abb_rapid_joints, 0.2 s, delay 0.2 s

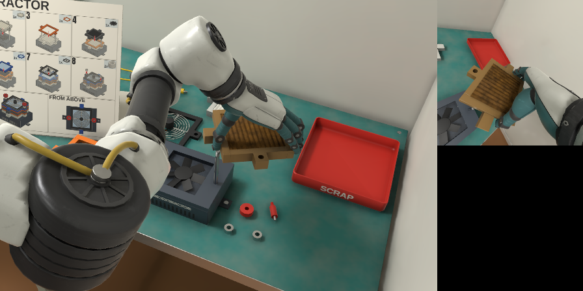R joints -14 69 105 28 -77 86, 380 -582 203, 0 0 -100, 43 -90 0, 96, tips 15 -15 121, 22 115 119, 4 114 120, -12 114 118, -28 108 100. Torso joints 451. Base. Camera -195 -657 733, 71 17 -69, 28 -96 6
MoveAbsJ [-14.2,68.6,105.0,28.2,-76.8,86.1], vmax, fine, tool0;
g_MoveTo 96.0;
Set_thumb [15.0,-15.3,120.7];
Set_index [21.7,114.6,118.8];
Set_middle [3.9,114.3,120.1];
Set_ring [-12.4,114.2,117.6];
Set_little [-27.8,107.9,99.8];
Set_torso [450.7];
Set_base [0.0,0.0,0.0];

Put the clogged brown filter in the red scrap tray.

MoveAbsJ [-14.0,68.5,105.0,28.1,-76.9,86.0], vmax, fine, tool0;
Set_thumb [12.0,9.7,123.8];
Set_index [21.0,88.4,125.7];
Set_middle [4.0,103.4,122.0];
Set_ring [-11.4,105.4,120.5];
Set_little [-27.7,107.8,99.8];
Set_base [-11.7,-66.4,7.8];
